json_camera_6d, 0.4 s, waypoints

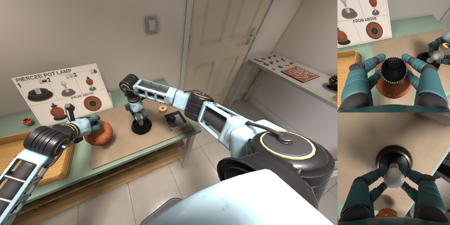R -168 25 686, -1 66 75, 66 57 -50, 22, tips 19 -19 131, 19 19 131, -19 20 130, -19 -19 130. L -345 41 540, -11 -17 98, 99 -11 9, 32, tips 19 24 131, 19 -24 131, -19 -28 132, -19 28 132. Base. Camera 629, 0 -66 -75
{"right": {"position": [-0.168, 0.025, 0.686], "rotation": [0.752, -0.491, 0.440, 0.659, 0.566, -0.495], "gripper": 0.022, "thumb": [0.019, -0.019, 0.131], "index": [0.019, 0.019, 0.131], "middle": [-0.019, 0.020, 0.130], "ring": [-0.019, -0.019, 0.130]}, "left": {"position": [-0.345, 0.041, 0.540], "rotation": [-0.092, -0.980, -0.176, 0.989, -0.110, 0.095], "gripper": 0.032, "thumb": [0.019, 0.024, 0.131], "index": [0.019, -0.024, 0.131], "middle": [-0.019, -0.028, 0.132], "ring": [-0.019, 0.028, 0.132]}, "base": [0.000, 0.000, 0.000]}

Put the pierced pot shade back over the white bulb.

{"right": {"position": [-0.166, 0.026, 0.686], "rotation": [0.959, 0.214, -0.186, -0.283, 0.719, -0.635], "gripper": 0.008, "thumb": [0.018, -0.002, 0.124], "index": [0.019, -0.005, 0.120], "middle": [-0.019, -0.001, 0.121], "ring": [-0.019, 0.003, 0.120]}, "left": {"position": [-0.344, 0.040, 0.539], "rotation": [-0.091, -0.980, -0.176, 0.989, -0.109, 0.096], "gripper": 0.032, "thumb": [0.019, 0.024, 0.131], "index": [0.019, -0.024, 0.131], "middle": [-0.019, 0.013, 0.114], "ring": [-0.019, -0.013, 0.113]}, "base": [0.000, 0.000, 0.000]}
